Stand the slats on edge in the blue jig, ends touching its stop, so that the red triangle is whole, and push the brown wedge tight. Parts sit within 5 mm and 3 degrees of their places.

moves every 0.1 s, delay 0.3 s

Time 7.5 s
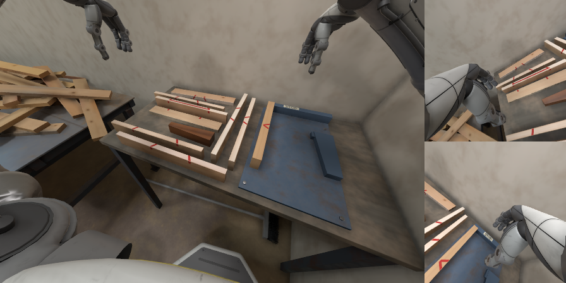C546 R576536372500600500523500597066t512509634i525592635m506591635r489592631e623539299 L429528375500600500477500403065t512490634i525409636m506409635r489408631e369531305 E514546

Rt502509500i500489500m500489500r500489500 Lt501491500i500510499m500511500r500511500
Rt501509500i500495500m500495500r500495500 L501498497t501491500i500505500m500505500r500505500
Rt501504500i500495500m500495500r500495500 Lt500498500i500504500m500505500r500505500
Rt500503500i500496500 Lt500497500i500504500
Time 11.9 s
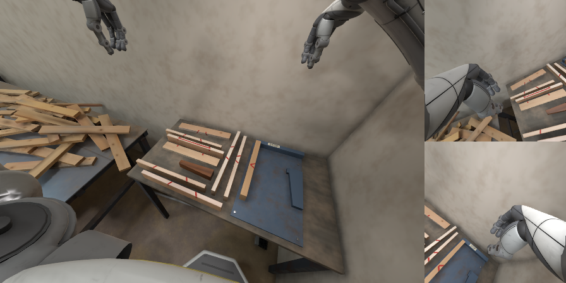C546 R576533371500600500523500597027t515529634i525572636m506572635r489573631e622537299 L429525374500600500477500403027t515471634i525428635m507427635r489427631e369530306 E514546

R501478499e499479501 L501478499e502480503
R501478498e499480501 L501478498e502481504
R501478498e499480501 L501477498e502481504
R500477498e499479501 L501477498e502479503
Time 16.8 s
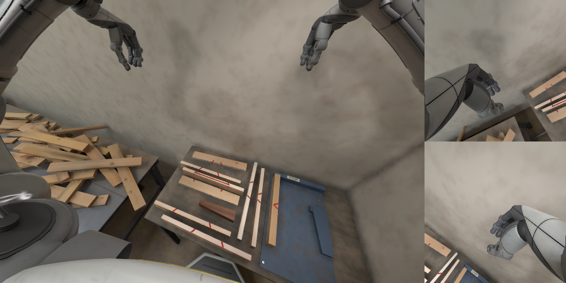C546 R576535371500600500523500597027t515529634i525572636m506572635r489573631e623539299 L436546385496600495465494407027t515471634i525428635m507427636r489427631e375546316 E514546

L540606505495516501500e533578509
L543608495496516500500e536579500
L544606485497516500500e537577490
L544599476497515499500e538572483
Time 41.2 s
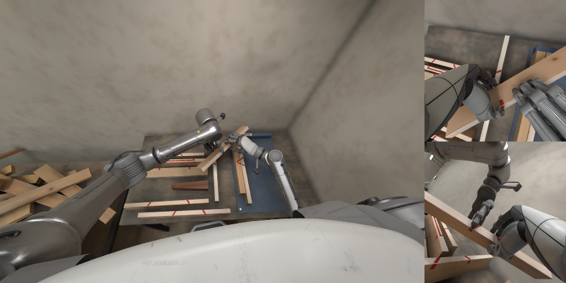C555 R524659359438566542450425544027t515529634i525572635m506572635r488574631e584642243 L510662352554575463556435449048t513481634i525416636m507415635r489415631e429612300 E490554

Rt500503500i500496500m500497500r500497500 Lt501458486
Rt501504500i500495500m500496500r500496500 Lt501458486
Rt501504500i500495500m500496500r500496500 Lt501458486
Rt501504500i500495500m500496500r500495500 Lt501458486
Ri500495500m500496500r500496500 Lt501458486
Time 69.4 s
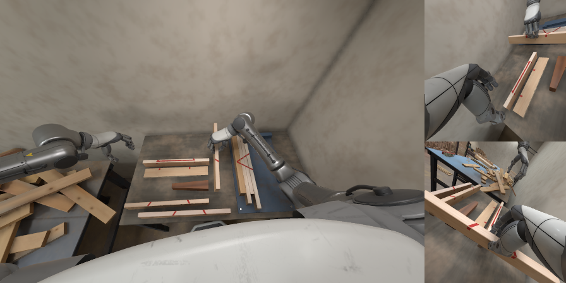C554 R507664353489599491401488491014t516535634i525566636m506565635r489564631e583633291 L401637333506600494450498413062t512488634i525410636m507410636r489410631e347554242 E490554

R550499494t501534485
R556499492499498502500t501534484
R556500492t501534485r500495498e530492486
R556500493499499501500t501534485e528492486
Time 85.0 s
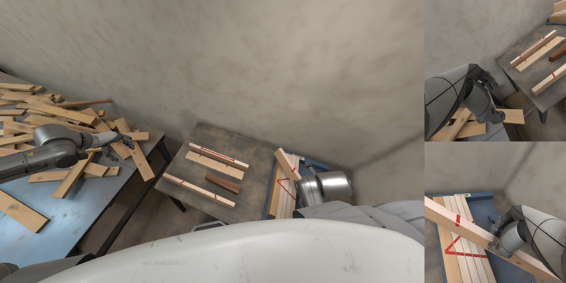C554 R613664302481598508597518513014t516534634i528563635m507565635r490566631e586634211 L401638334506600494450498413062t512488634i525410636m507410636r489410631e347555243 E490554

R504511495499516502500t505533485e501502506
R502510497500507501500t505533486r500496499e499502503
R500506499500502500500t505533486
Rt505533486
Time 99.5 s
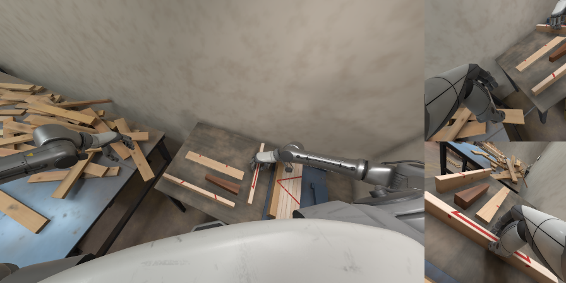C554 R567689338496599490405499531016t516534634i525566636m506565635r489564631e640591281 L401638333506600494450498413058t513485634i525411636m507412636r489411631e347554242 E490554

R500499499t500498500i500503500m500503500r500503500 Lm500499500
Rt499496500i500504500m500504500r500504500
Ri500503500m500503500r500503500 L502500499
R500497499t500499500i499501500r500502500 L508502501
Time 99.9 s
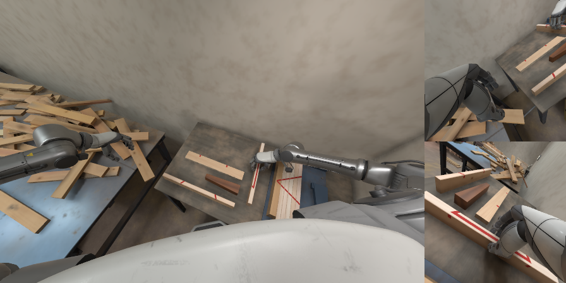C554 R567689338496599490405499531019t516532634i526568636m506567636r489566631e640591281 L401638333506600494450498413056t513485634i525413636m507413636r489411631e347554242 E490554

R500493499t500501500i499499500 L518506503500499500500
R500486499t500502500r500501500 L532512505
R500480499 L544517508501499500500
R501475500 L551520510501498500500
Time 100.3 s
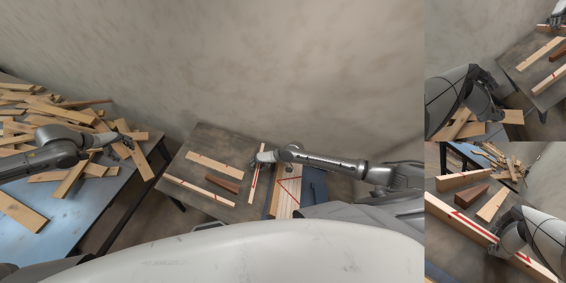C554 R567688338496599490405499531025t515529634i525571636m506571636r489570631e640590281 L404639334506600494450498413057t513486634i525413636m507412636r489411631e348558244 E490554

R500473500 L555521511501498500500
R500478499 L556521510501498500500
R500485498 L557521510501498499500
R500492499 L556521510501498500500
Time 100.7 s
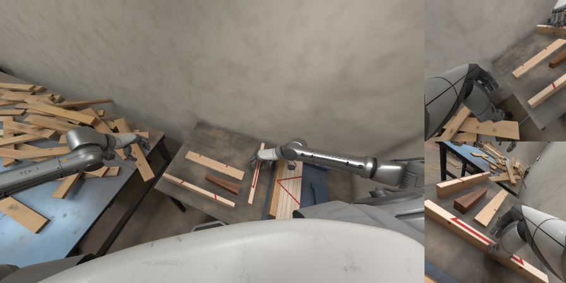C554 R567679338496599490405499531023t515531634i525570636m506571636r489570631e643584281 L423646338507600494452498412057t513486634i525413636m507412636r489411631e354579254 E490554

L556521511501498500500e538542528
L555521511501498500500
L555521510501498500500
L555521510501498499500
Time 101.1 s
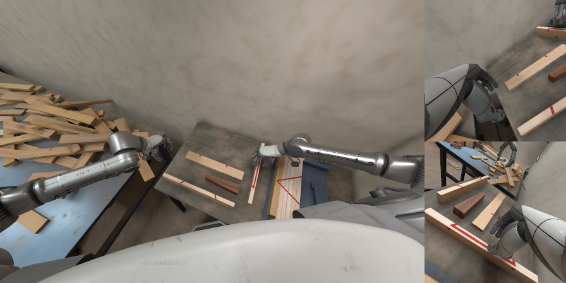C554 R567674338496599490405499531023t515531634i525570636m506571636r489570631e644581280 L448656343507600495455498411057t513486634i525413636m507412636r489411631e369599266 E490554

L554522510501498499500
L553522510501498500500e549526518
L549523509501498500500e547521515
L537523507e538517508
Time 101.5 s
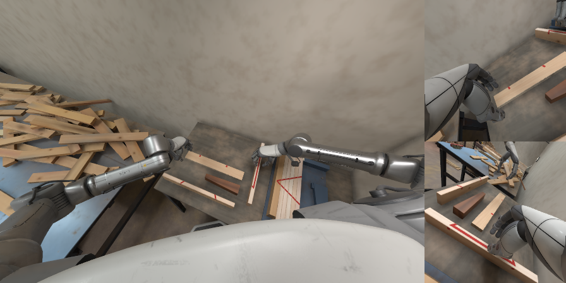C554 R567674338496599490405499531023t515531634i525570636m506571636r489570631e644581280 L472666349508600495458499409057t513486634i525413636m507412636r489411631e389614275 E490554

L524524504e528513502
L511520501e516509499
L502513499e507505497
L498506499e502502498
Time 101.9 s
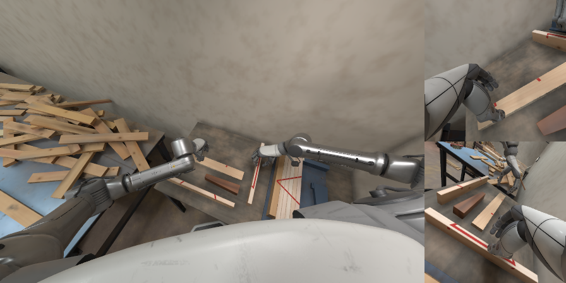C555 R566674338496599490405499531023t515531634i525570636m506571636r489570631e644581280 L491676353508600496460499408057t513486634i525413636m507412636r489411631e406622279 E490554

Le501500500
hold
hold
L499506499501499500500
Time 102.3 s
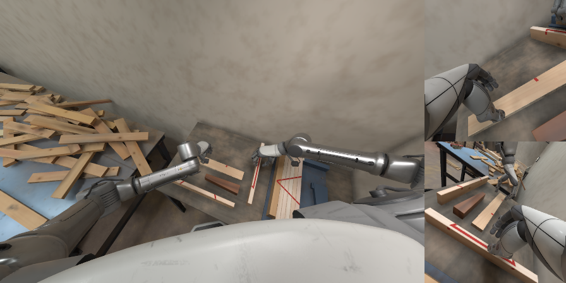C554 R566674338496599490405499531023t515531634i525570636m506571636r489570631e644581280 L493681353508600496460500408057t513486634i525413636m507412636r489411631e408623279 E490554

L499515499
L499523498
L498527499
L498524499
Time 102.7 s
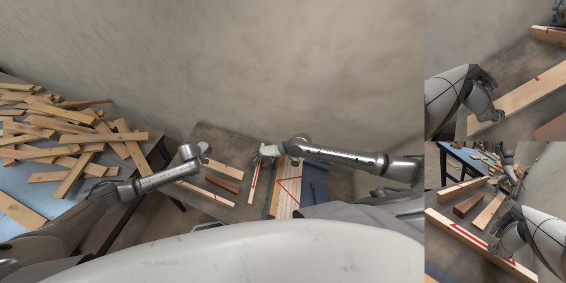C554 R566674338495599490405499531023t515531634i525570636m506571636r489570631e644581280 L493685353508600497461500408057t513486634i525413636m507412636r489411631e409625277 E490554

L499518499
L499513499
L499508499
L499503498
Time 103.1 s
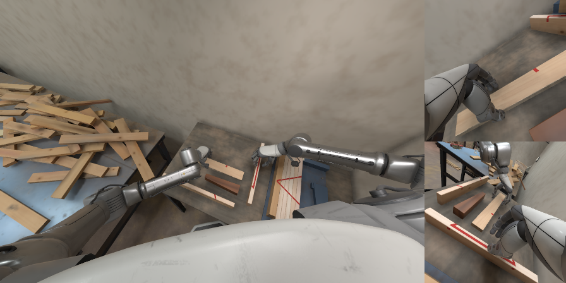C554 R566674338496599490405499531023t515531634i525570636m506571636r489570631e644581280 L493695353508600497461500408057t513486634i525413636m507412636r489411631e413628275 E490554

Le500499503
L500499499
hold
hold
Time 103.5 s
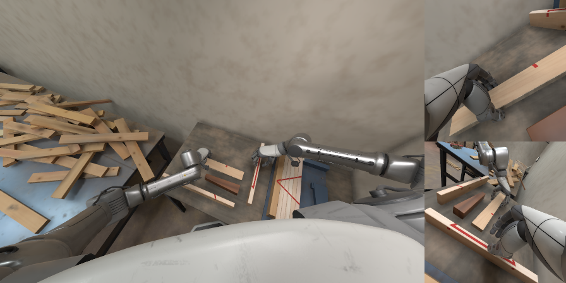C554 R566674338496599490405499531023t515531634i525570636m506571636r489570631e644581280 L493697353508600497461500408057t513486634i525413636m507412636r489411631e413628274 E490554

hold
Rt500498500i500502500m500502500r500503500 Lt501497500i500503500m500504500r500503500
L499499499t501495500i500505500m500505500r500505500
Lm500506500r500505500
Lt500499500i500501500m500501500r500505500
Lt501483497i499508498m500504498r500502500
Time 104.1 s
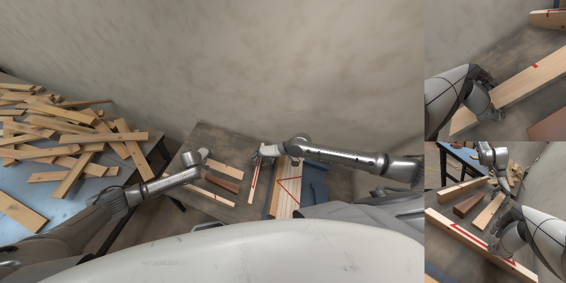C554 R566674338496599490405499531025t515530634i525571636m506572636r489572631e644581280 L493697353508600497461500408054t513484634i525414636m507414636r489413631e413628275 E490554

Lt503466492i499517497m500508498r500504500
Lt505456486i498523495m500512497r500506499
Lt504458487
L499497499t504457486i498525494m499515496
L499493499t504457486
R495496498500499501500 L499485499t504457486
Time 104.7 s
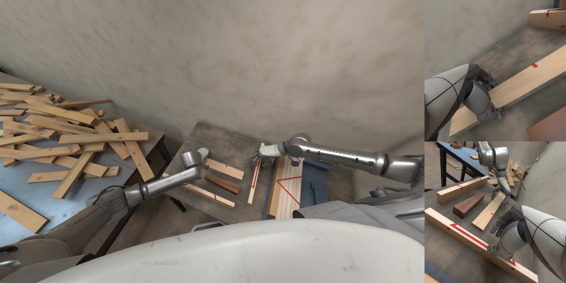C554 R566674338496599490405499531027t515529634i525572636m506573636r489573631e644581280 L493697353508600497461500408049t513481634i525417635m507416635r489416631e413628275 E490554

R489490498501498502500 L499474499500500499500t504457485
R478481499502497504500 L498464499500501499500t504457485
R466471498503495507500 L497456500499502500500t504457485e484483516
R457464497503494510500 L492454504498506501500t504457486e478473525
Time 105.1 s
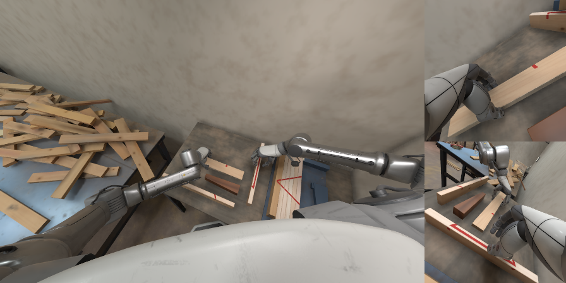C555 R565673337494599490405498530027t515529634i525572636m506573636r489573631e644581281 L493693353508600497461500408049t513482634i524417635m506417635r489416631e411627275 E490554

R453461498503494511500 L485456511497514501500t504457486e472460533
R451460498503493511500 L476461518496523502500t504457485e467443541
R451460498503493512500 L468465524495531503500t504457485
R452460498503494512500 L463467526495534503500t504457485
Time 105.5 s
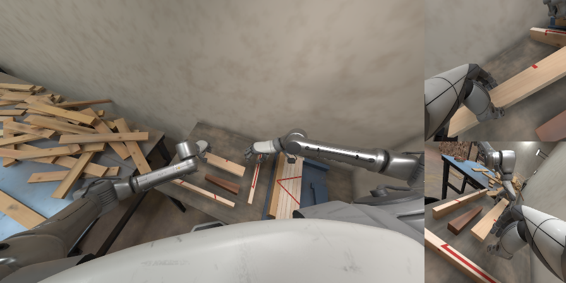C554 R549660338484598494404485522027t515529634i525572636m506573636r489573631e642581284 L490675355507600495454499411048t513482634i524417635m506416635r489416631e401616285 E490554

R452460498502494512500 L463466525497534502500t504457485
R452460497502493512500 L467464517501531497500t503457486
R452460497502493512500 L474464504505525488500t503457486
R451459497502494512500 L479466492508519479500t503457485
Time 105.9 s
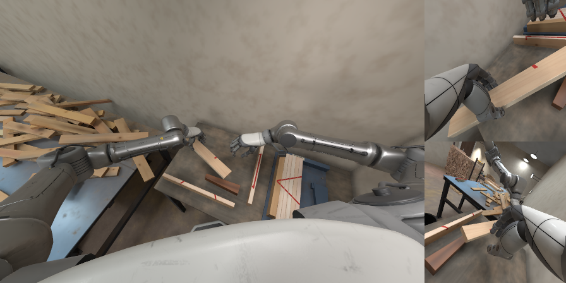C555 R528643337468595496406469512027t515529634i525572636m506573636r489573631e638585291 L477661364498599488420491441048t513481634i524417635m506416635r489416631e391585302 E490554

R450459497501494512500 L483467482509515471500t503457485
R451462498501494512500 L485468478508512466500t503457485
R454467499501494511500 L487469478506511465500t503457485
R458477498500496508500 L489471480504511466500t503457485
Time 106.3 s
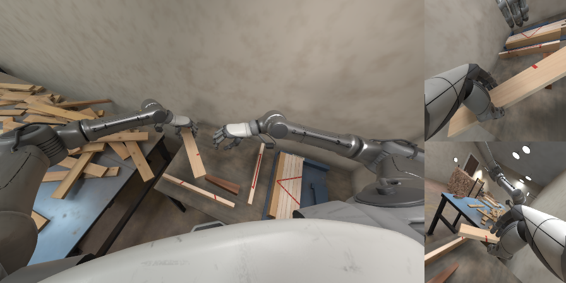C555 R506625336452588494412452501027t515529634i525572636m506573636r489573631e628591301 L467647365516599496405515473048t513481634i524417635m506416635r489416631e378580294 E490554

R463490496500497506500 L490473482503511467500t503457485
R469501496 L492478485502509472500t503457485
R474507495 L495484488501507479500t503457485
R479508495 L498491492500504488500t503457485
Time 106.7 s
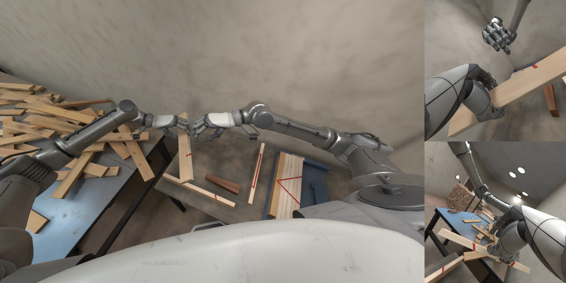C555 R487613336442581490419441495027t515529634i525572636m506573636r489573631e615598311 L464633356561579498421561492048t513482634i524417635m506416635r489416631e377596280 E490554

R485507496 L500496496499502495500t503457485
R492504497 Lt502457485
Lt502457485
Lt502457485
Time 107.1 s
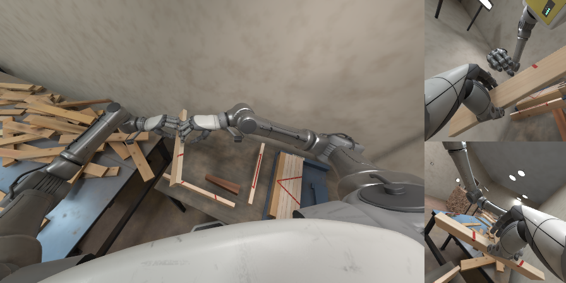C555 R476616334440580490421440494027t515529634i525572636m506573636r489573631e606604313 L463626352579561494439579500048t513482634i524417635m506417635r489416631e380603278 E490554

R501499499 Lt502457485
Lt502457485
Lt502457485
Lt502457485
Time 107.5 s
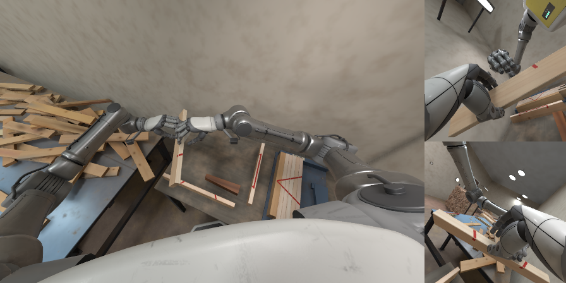C555 R474616334440579490421439494027t515529634i525572636m506573636r489573631e606604313 L463626352579560493439580499048t513482634i524417635m506417635r489416631e380603278 E490554

L502499499t502457485
R501499498 Lt502457485
Lt502457486m500514497
Lt502457486
Lt502457485i499524494
Lt502457485
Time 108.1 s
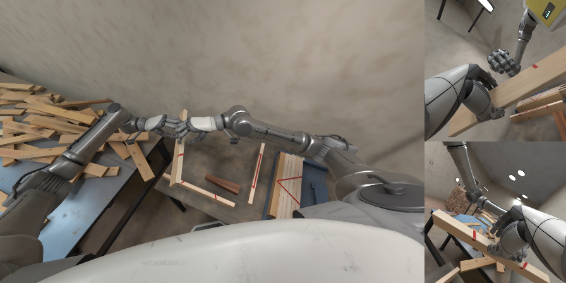C555 R474616334440579490421439494027t515529634i525572636m506573636r489573631e606604313 L463626352579560493439580499048t513482634i524417635m506417635r489416631e381603278 E490554

R498503499 Lt502457485
R495507499501499500500 Lt501457485
R492510498 Lt501457485
R491512498 Lt501457485
R493510498 Lt501457485
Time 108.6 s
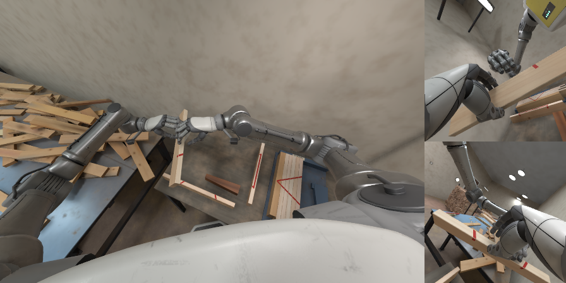C555 R474618334440579490421439494027t515529634i525572636m506573636r489573631e605605313 L463626352579560493439580499048t513482634i525417635m507417635r489416631e380603278 E490554

R495506498 Lt501457485
Lt501457485
R500500499 Lt501457485
Lt501457485
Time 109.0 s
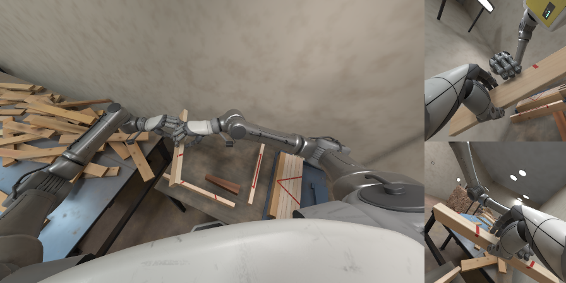C555 R470622334440579490421439493027t515529634i525572636m506573636r489573631e602608313 L464627352579560493439580499048t513482634i525417635m507417635r489416631e381603278 E490554

Lt501457485
Rt500502500i500497500m500498500r500498500 Lt501457485
Rt501505501i500493500m500494500r500495500 Lt501457485
Rt501505500r500495500 Lt501457486
Rt501505500i500493500m500494500r500495500 Lt501457486
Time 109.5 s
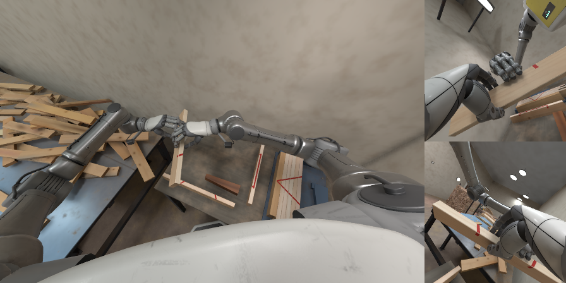C555 R470623334440580490421439493026t515529634i525571636m506572636r489573631e601608313 L463627352579560493439580499048t513482634i525417635m507417635r489416631e381603278 E490554

Rt500501499i500498499m500494499r500495500 Lt501457485
Rm500497500r500495500 Lt501457485
Rt502517495i498489496m500496498r500493500 Lt501457485
R500500498500499500500t504533487i497482493m500493496r500493498 Lt501457485
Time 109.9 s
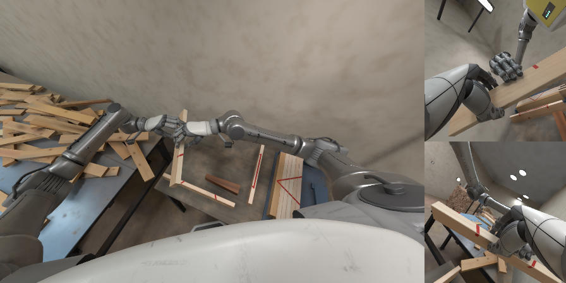C555 R470623334440579490421439493017t515532635i525566636m506566636r489566631e601608313 L463627352579560493439580499048t513482634i525417635m507417635r489416631e381603278 E490554

Rt506543480i496476490m499489494r500493497 Lt501457485
Rt505542480r500492497 Lt501457486
R501499499t505540480r500493497 Lt501457485
Rt505540481i503475490 Lt501457485
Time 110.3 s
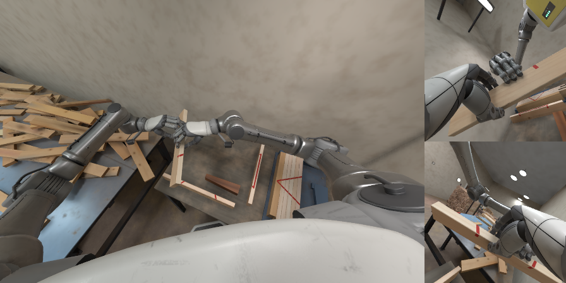C555 R470623334440579489421439492014t516534634i523565635m506564635r489564632e601608313 L464627352579560493439580499048t513482634i525417635m507417635r489416631e381603278 E490554

Rt504539481i503474489 Lt501457485
R501500499500501500500t504539481 Lt500467491i498518496m500510497r500505499
Rt504540481 Lt500488498i499506499m500504499r500502500
Rt504540481i497477490 Lt500501500i500499500m500499500r500499500
Rt504540480
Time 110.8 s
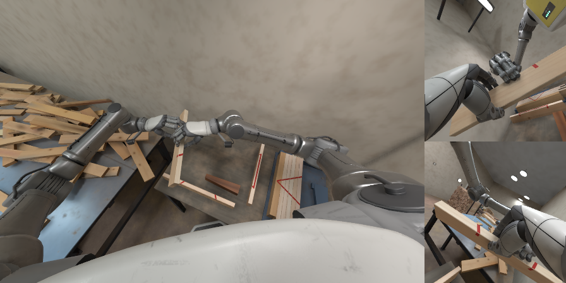C555 R470623334440579489421439491014t516535634i522565636m505565635r488564631e601607313 L464627352579560493439580499049t513482634i525417635m507417636r489416631e381603278 E490554

Rt504540480 Li500499500m500499500r500499500
Rt503540480i500475489r500494498 Lt500499500i500499500m500499500r500499500
Rt503539480i501474488 Lt500502500i500497500m500497500r500497500
Rt503539481 Lt499506499i500494500m500494500r500493500
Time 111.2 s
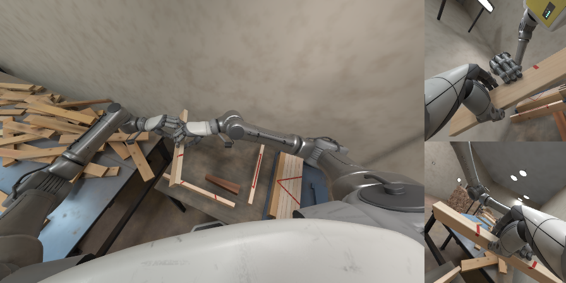C555 R470623334440579490421439492014t516535634i520565636m505564635r488562631e601608313 L464626352579560493439580499053t513485634i525416635m507415636r489415631e381603278 E490554

Rt503539481i498475489 Lt499507500i500493500m500494500r500493500
Rt503540481i497477490 Lt499504500i500496500m499497500r500496500
Rt503540481m500490496r501493497 L500499498t500499500i499500500m499500500r499500500
Rt503540481i495478491r501492497 L497496498i500502500m500501500r500502500
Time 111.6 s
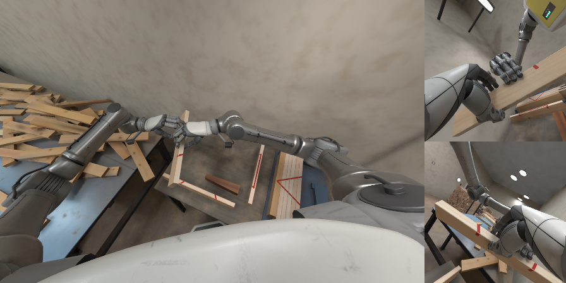C555 R470623334440579490421439492014t516534634i525564636m506564635r488563632e601608313 L463626352579560493439580499061t512488634i525411635m507411636r489410631e381603278 E490554

Rt502540481i499475489 L492493499m500501500
R501498498t502540481r500495498 L485488499
R504499498500502500500t502539481i502473488 L481485499e490489499
R515503498500507500500t502540481i504472487 L485486498e492490500
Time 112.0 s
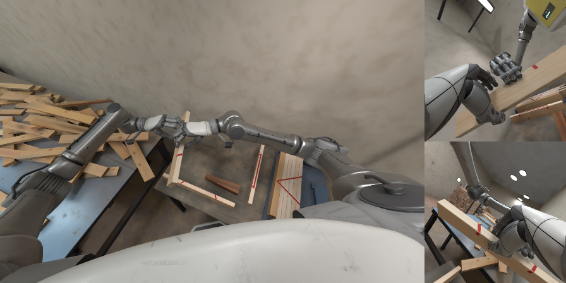C555 R470623334440579490421439492014t516535634i521565636m505564635r489562631e601608313 L462626351579560493439580499063t512489634i525410635m507409636r488409631e380602277 E490554

R529508498500512499500t501539481 L490490498e496494501
R545512497500519498500t501540481i500475489 L496494498
R555515496500524498500t501540481i497479491r500493497
R561517496499527498500t501540480i499477490r500493497e524531412
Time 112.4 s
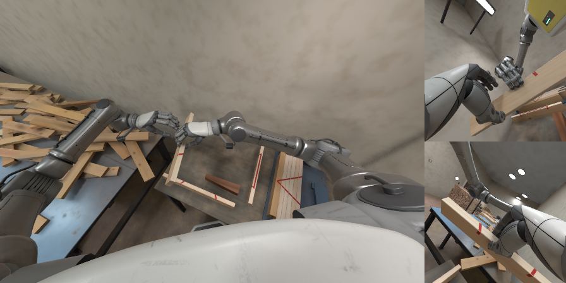C555 R474624334440580494420440498013t516534634i523564636m506564635r489563631e608611305 L456620351579560493439580499062t512489634i525410635m506410636r489410631e376598276 E490554

R561519496499528498500t501539481i502472488r500497499
R560520497499528497500t500539481i500474489
R559519498499528497500t500539481i499475489
R560519498498528498500t500541480i495482492r500492497
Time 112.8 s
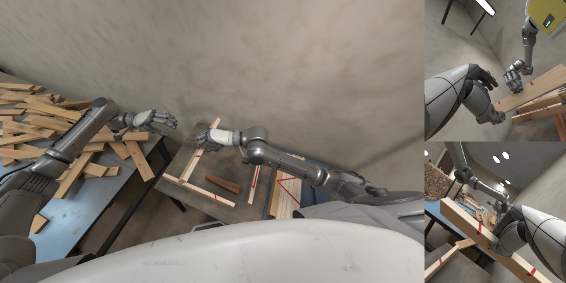C555 R498631334444582514423442528014t516535634i521565636m506564635r489562631e618622270 L454619352579560493439580499062t512489634i525410635m506410636r489410631e375598277 E490554

R561519498498529498500t501542480i492488495r500491496
R560519498498529498500t501542480i492487495
R560520498498528498500t501540481i494480492r500493497e458509435
R560520498498528498500t500539481i495477490e452509445
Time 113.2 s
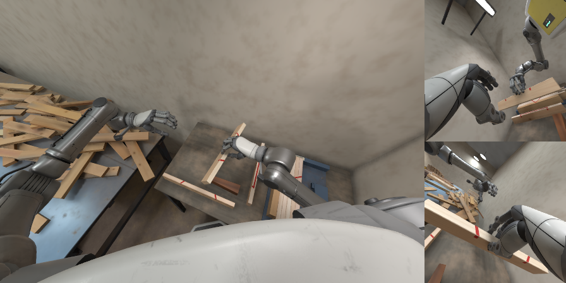C554 R528640335458584534443446562014t516534634i528564636m506564635r488564631e615627233 L454619352579560493439580499062t512489634i525410635m506410636r489410631e375598277 E490554

R560519499497529498500t500539481e448509457
R559519499497529498500t500539481e445510469
R559519499497528499500t500539481i494479491e450509479
R560519499497529500500t500539481e463507489
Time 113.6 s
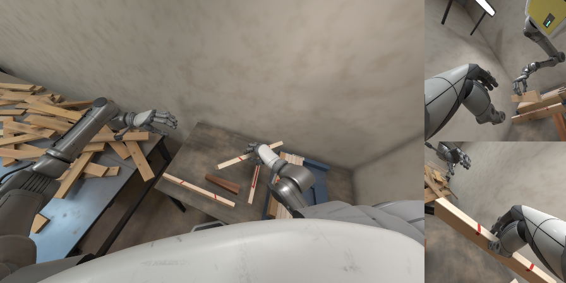C554 R552648335473586544468449580014t516535634i527565636m506564635r488563631e597630209 L454619352579560493439580499062t512489634i525410635m506410636r489410631e375598278 E490554

R560519499497529500500t500539481i494478490e474506497
R555517498496529500500t500539481i496476489e474508504
R549514495494531501500t500539481e474511510
R539509490492533503500t500539481e480511514
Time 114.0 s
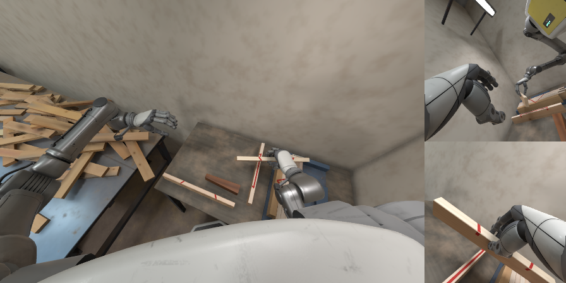C554 R578656336492588547505454588014t516535634i525565636m506564635r488563631e583632203 L454619352579560493440580499062t512489634i525410635m506410636r489410631e376598278 E490554

R532506486490535505500t500539481i495478491e492510518
R527503483489536507500t500540481i494479491e506508523
R526502481489537509500t500540481e518507527
R527501481490537511500t500539481i495478490e526505530
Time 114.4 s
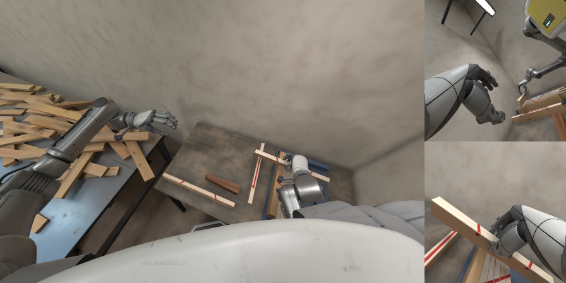C554 R599662332508593536547464581014t516534634i528564636m506564635r488564631e577635207 L454620352579560493439580499062t512489634i525410635m506410636r489410631e376598277 E490554

R527501481491537513500t500539481i497476489e520506533
R526501480493537514500t500539481e507508533
R526501479495537514500t500539481i495478490e503507531
R526502478497536515500t500541481i491484494e496508530
